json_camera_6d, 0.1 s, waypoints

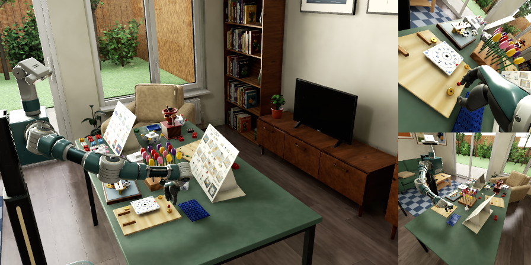R -132 328 1714, 3 93 38, -55 -30 78, 29, tips 15 25 124, 24 69 125, 6 69 126, -10 40 66, -21 39 60. Base. Camera 1787, -4 -92 -38
{"arm": {"position": [-0.132, 0.328, 1.714], "rotation": [-0.832, 0.232, -0.504, -0.554, -0.298, 0.777], "gripper": 0.029, "thumb": [0.015, 0.025, 0.124], "index": [0.024, 0.069, 0.125], "middle": [0.006, 0.069, 0.126], "ring": [-0.010, 0.040, 0.066], "little": [-0.021, 0.039, 0.060]}, "base": [0.000, 0.000, 0.000]}

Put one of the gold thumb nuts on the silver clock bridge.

{"arm": {"position": [-0.136, 0.346, 1.717], "rotation": [-0.832, 0.232, -0.504, -0.554, -0.299, 0.777], "gripper": 0.029, "thumb": [0.015, 0.025, 0.124], "index": [0.024, 0.069, 0.125], "middle": [0.006, 0.069, 0.125], "ring": [-0.010, 0.040, 0.066], "little": [-0.021, 0.039, 0.060]}, "base": [0.000, -0.001, 0.000]}
